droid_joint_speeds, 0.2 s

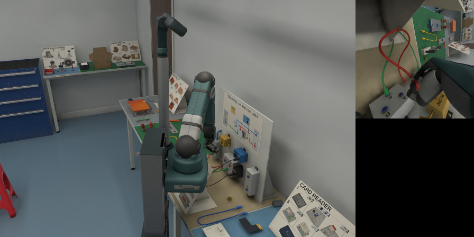R joints -72 42 122 -15 -66, 232 457 1023, 59 3 -81, -52 78 -35, 2, tips 18 35 106, 18 58 107, 7 46 62. Torso joints 859. Base. Camera 61 -1189 2063, -4 90 -44, 100 4 0

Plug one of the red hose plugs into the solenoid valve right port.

[0.10, 0.42, -0.38, 0.27, 0.10, 1.00, 0.004, 0.016, -0.015, 0.006, -0.020, -0.015, 0.000, 0.000, 0.000, 0.000, 0.000, 0.000, 0.00]
